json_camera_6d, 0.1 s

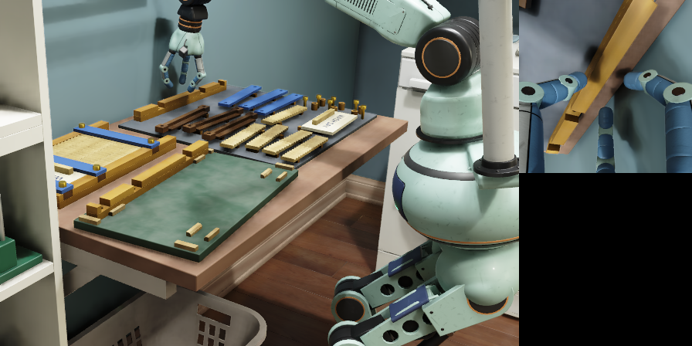R -209 -239 1849, -19 87 45, -84 -38 39, 45, tips 0 -31 146, 26 15 147, -26 16 146. Base. Camera 550, 4 -93 -38
{"arm": {"position": [-0.209, -0.239, 1.849], "rotation": [-0.509, 0.305, -0.805, -0.840, -0.380, 0.387], "gripper": 0.045, "thumb": [0.000, -0.031, 0.146], "index": [0.026, 0.015, 0.147], "middle": [-0.026, 0.016, 0.146]}, "base": [0.000, 0.000, 0.000]}

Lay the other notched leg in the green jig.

{"arm": {"position": [-0.209, -0.238, 1.850], "rotation": [-0.505, 0.308, -0.806, -0.842, -0.382, 0.382], "gripper": 0.045, "thumb": [0.000, -0.031, 0.146], "index": [0.026, 0.015, 0.146], "middle": [-0.026, 0.016, 0.146]}, "base": [0.000, 0.000, 0.000]}
